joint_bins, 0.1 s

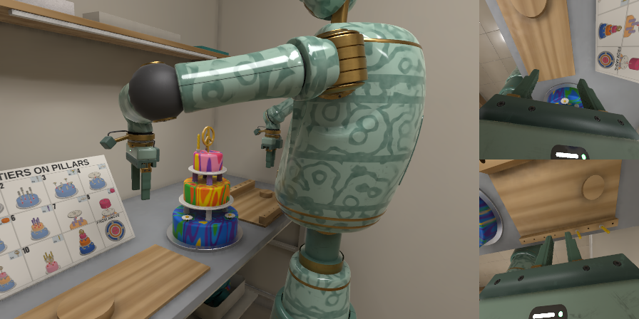R joints 37 98 -72 131 88 -67 73, 231 -422 1003, 0 1 -100, -26 -96 -1, 24. L joints 78 33 -91 89 107 -98 -44, 484 168 1031, 1 2 -100, 76 -65 0, 76. Torso joints 474. Base. Camera 53 824 1292, 24 -95 -21, -96 -26 6

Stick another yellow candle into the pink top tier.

121 130 116 124 111 147 124 55 128 128 128 128 128 128 128 175 128 128 128 128
